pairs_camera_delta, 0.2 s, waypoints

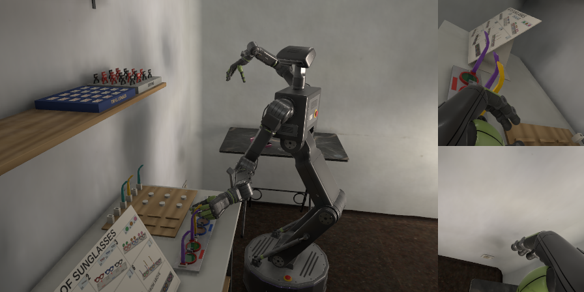R 106 -416 2111, -1 94 34, -86 -18 47, 96, tips 15 -12 123, 21 106 124, 4 106 125, -13 107 122, -28 104 102. L -98 250 1337, -94 26 22, 14 -31 94, 21, tips 15 -29 124, 24 -65 125, 6 -65 125, -10 -40 66, -21 -39 59. Base. Camera 782, 1 -94 -34

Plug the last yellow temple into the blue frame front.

R: position x=+0 y=+0 z=+0 rotation rx=+0.0 ry=+0.0 rz=+0.0 | L: position x=-45 y=-11 z=+28 rotation rx=+0.4 ry=+0.5 rz=+0.4 grip=+1 thumb thumb_x=+0 thumb_y=+0 thumb_z=+0 index index_x=+0 index_y=+0 index_z=+0 middle middle_x=+0 middle_y=+0 middle_z=+0 ring ring_x=+0 ring_y=+0 ring_z=+0 little little_x=+0 little_y=+0 little_z=+0 | base forward=+0 left=+0 turn_left=+0.0
